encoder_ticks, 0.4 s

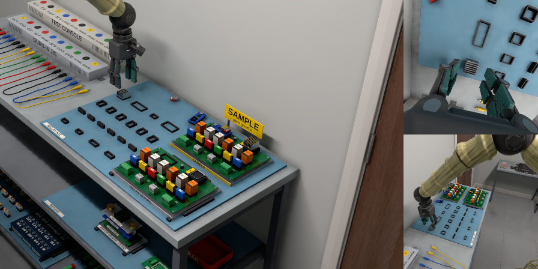R joints 122 -13 -5 78 15 -45 90, 881 -118 80, -1 -1 -100, -100 5 1, 54. Torso joints 701. Base. Camera -364 -1565 1147, 63 54 -56, 68 -73 6
3438,1897,1989,2939,2224,1535,3077,54,701,0,0,2048

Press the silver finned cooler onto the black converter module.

3436,1898,1990,2941,2224,1541,3075,54,701,0,0,2048
